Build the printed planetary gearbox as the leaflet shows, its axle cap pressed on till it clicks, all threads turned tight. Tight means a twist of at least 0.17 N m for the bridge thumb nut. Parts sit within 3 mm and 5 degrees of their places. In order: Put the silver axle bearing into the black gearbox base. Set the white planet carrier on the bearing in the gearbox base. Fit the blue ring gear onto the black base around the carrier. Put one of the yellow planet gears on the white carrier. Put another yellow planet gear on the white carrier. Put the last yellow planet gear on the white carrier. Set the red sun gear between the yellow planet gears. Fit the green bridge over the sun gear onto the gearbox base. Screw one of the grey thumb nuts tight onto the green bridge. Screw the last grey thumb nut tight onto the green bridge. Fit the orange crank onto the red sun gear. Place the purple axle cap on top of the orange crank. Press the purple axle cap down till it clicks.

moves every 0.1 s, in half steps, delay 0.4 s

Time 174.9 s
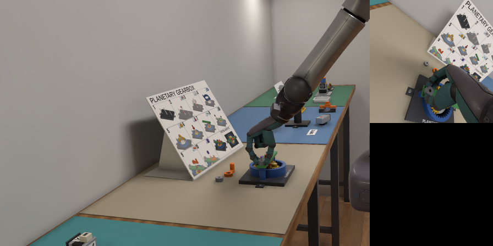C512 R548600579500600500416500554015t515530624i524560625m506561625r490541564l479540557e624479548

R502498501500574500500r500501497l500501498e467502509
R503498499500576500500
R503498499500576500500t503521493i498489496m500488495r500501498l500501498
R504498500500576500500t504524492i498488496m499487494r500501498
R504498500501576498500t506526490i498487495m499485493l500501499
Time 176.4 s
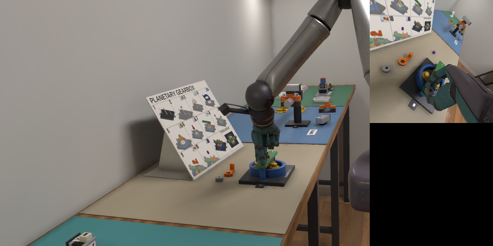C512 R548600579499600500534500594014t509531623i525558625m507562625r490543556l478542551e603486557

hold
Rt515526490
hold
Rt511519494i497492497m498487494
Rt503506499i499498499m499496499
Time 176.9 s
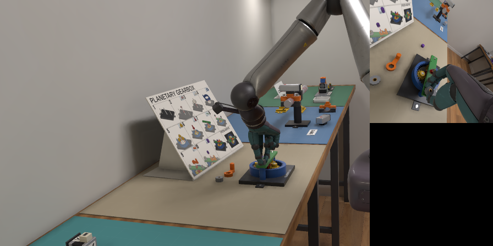C512 R548600580500600500554500584014t510531623i525558625m508563626r490543556l478542551e600488559

Rt499499500i500501500m500501500
Rt499497500i500503500m501503500
Rt500495500i500506500m500505500r500500501
Rt503491500i501512500m499509499r500498503l500500503
Rt504494501i500512500m499506500r500498506l501498505
Rt504497500i498507500r500499504l501497504
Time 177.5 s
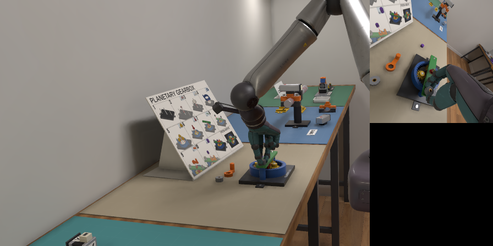C512 R548600579500600500554500584018t510529624i526560625m508564626r490543556l478542551e600488558

Ri498501500m499499500l501498504
Rr500500502l500500503
R500494500500498500500t501500500i499499500
R497478501502490501500r500500502l500500502
R492462503505478502500r500500502
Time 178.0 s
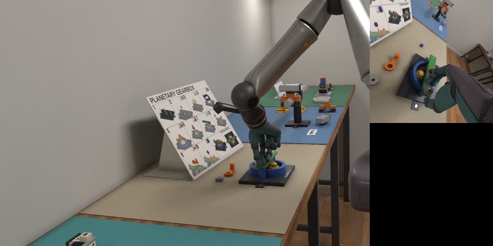C512 R548600579500600500554500584036t514522624i525573625m507572626r490541561l479539556e600488559

R485458504512460503500r500500502
R479462503517444501500r500500502l501500501
R476474504522432499500e522478471
R473482505525428498500
R475490506524426496500
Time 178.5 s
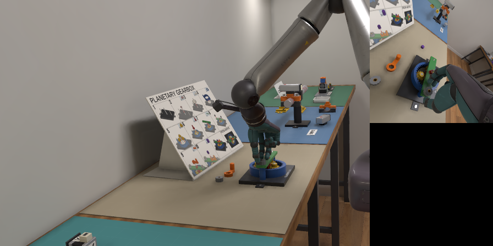C512 R547596580500600501549499587034t515522624i523572625m506571625r490541564l478539559e602485555

R476494504523424493500
R478498505520424489500
R479500503518422489500
R480500506515422487500
R480500506511422485500e535494496
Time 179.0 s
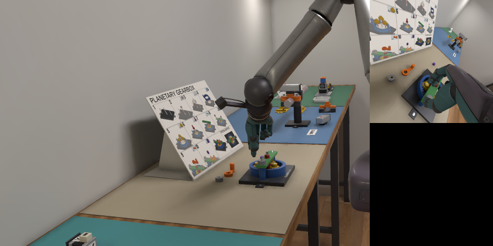C512 R542592582497599516504484599034t515522624i523572625m506571625r490541566l479539560e606481550

R481502507507422484500e538496500
R480502506506422483500e538500504
R481504509504422482500e535502505
R481504509502424481500e530504507
R480504511498424481500e522506510
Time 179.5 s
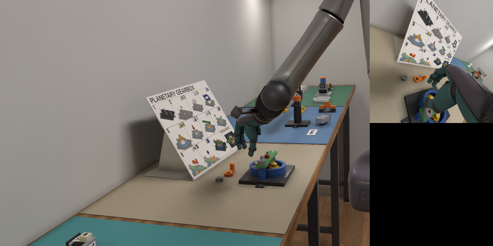C512 R537592583495597524451476584034t515522624i523572625m506571625r490541566l479539560e612479548

R478504510496422480500e510506511
R478504510493422481500e494506513
R478504510492422483500e482508516
R478504510491422485500
R478504510490422484500
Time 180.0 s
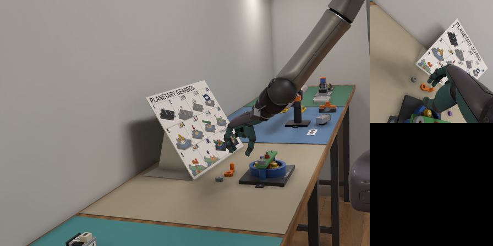C512 R532593585495597523412485546034t515522624i523572625m506571625r490541566l479539560e617480549

R481506509489422486500
R481506509489422486500
R481508509488422488500
R478508510487422490500
R477510512486422492500
